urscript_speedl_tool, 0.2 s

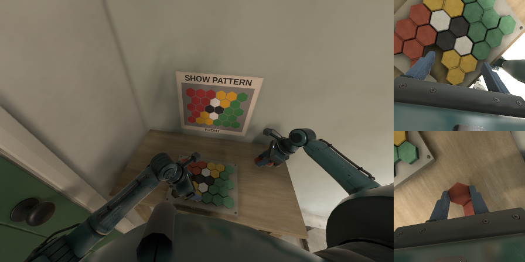R 291 547 382, -34 92 19, 49 0 87, 39. L -13 540 258, 39 91 16, 38 0 -93, 92. Base. Head -11 44. Camera 606, 0 69 72, 100 0 0

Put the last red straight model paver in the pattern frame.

speedl(in_tool([0.112, -0.117, 0.007, 0.15, 0.00, -0.35]), a=5) # right
rq_move(187) # right
speedl(in_tool([-0.009, -0.098, -0.045, 0.24, 0.02, -0.53]), a=5) # left
rq_move(3) # left
set_base([0.000, 0.000, 0.00])
set_head([0.00, 0.00])
